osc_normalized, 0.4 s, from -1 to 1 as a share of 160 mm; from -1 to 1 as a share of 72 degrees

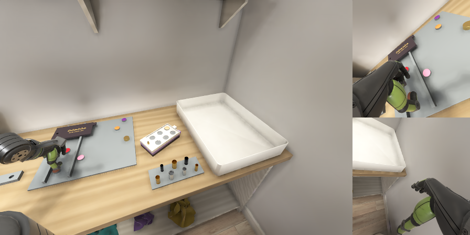R 376 -303 244, 0 0 -100, 100 0 0, 96, tips 15 -12 123, 21 106 124, 4 106 125, -13 107 122, -28 104 102. L 247 596 55, 0 0 -100, -76 -65 0, 23, tips 17 -21 106, 17 -73 107, 6 -43 74, -10 -40 66, -22 -39 60. Base. Camera 98 34 546, 73 31 -61, 39 -92 0

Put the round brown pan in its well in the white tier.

[0.000, 0.000, 0.000, 0.000, 0.000, 0.000, -1.00, 0.000, 0.000, 0.000, 0.000, 0.000, 0.000, 0.000, 0.000, 0.000, 0.000, 0.000, 0.000, 0.000, 0.000, 0.000, -0.136, 0.110, -0.200, 0.000, 0.000, -0.002, 0.52, 0.000, 0.000, 0.000, 0.000, 0.000, 0.000, 0.000, 0.000, 0.000, 0.000, 0.000, 0.000, 0.000, 0.000, 0.000, 0.000, 0.000, 0.000]
